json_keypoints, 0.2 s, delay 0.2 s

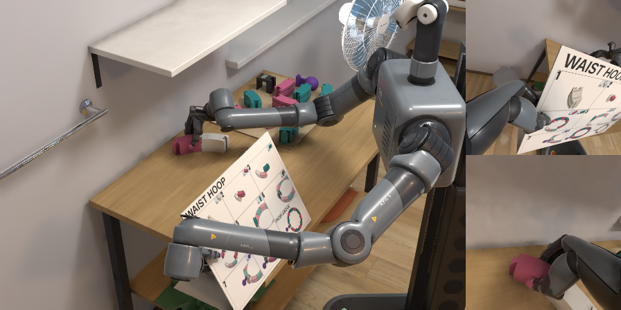R 671 -379 45, 30 13 -94, 34 -94 -2, 32, tips 18 22 123, 26 71 125, 6 71 124, -14 68 121. L 580 301 148, -67 -55 -50, -74 44 51, 0, tips 17 -39 124, 24 -52 125, 6 -53 124, -13 -53 121. Camera 510 1410 1205, 1 -82 -57, -100 0 -2
{"right": {"points": [635.0, -394.5, 158.8, 662.2, -354.2, 46.1, 679.8, -403.1, 44.8], "thumb": [17.7, 22.2, 123.1], "index": [25.7, 70.9, 124.6], "middle": [5.6, 70.5, 124.0], "ring": [-14.4, 67.7, 121.2]}, "left": {"points": [660.4, 367.2, 208.0, 572.8, 305.4, 153.2, 587.6, 296.6, 143.1], "thumb": [17.2, -39.0, 123.7], "index": [23.9, -52.0, 125.4], "middle": [5.6, -53.0, 123.8], "ring": [-13.1, -53.1, 120.8]}}

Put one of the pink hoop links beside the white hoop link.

{"right": {"points": [635.1, -394.7, 157.6, 660.4, -348.8, 45.1, 681.9, -408.5, 43.5], "thumb": [17.6, 14.2, 123.3], "index": [26.4, 78.4, 124.8], "middle": [5.6, 77.7, 124.2], "ring": [-15.1, 75.6, 121.3]}, "left": {"points": [660.7, 367.0, 208.4, 573.0, 305.2, 153.6, 587.8, 296.5, 143.4], "thumb": [24.3, -73.1, 106.6], "index": [21.8, -32.3, 116.2], "middle": [5.6, -47.0, 120.8], "ring": [-13.1, -47.2, 118.1]}}
